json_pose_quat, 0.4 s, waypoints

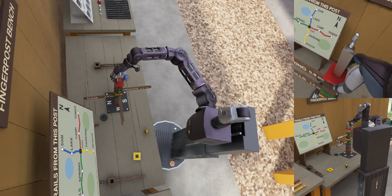R 611 -203 376, -8 33 -94, 94 34 4, 49, tips 12 9 105, 20 70 106, 5 70 105, -8 36 47, -18 35 43. Base. Camera 548 269 1303, -13 -39 -91, -97 -15 20
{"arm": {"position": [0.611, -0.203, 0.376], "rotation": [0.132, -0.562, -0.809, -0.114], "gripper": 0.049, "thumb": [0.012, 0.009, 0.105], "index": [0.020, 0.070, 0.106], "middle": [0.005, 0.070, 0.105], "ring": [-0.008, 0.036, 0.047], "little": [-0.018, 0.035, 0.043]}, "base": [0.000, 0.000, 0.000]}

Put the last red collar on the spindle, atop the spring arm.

{"arm": {"position": [0.611, -0.202, 0.338], "gripper": 0.034, "thumb": [0.013, 0.027, 0.102], "index": [0.020, 0.061, 0.105], "middle": [0.005, 0.061, 0.103]}}
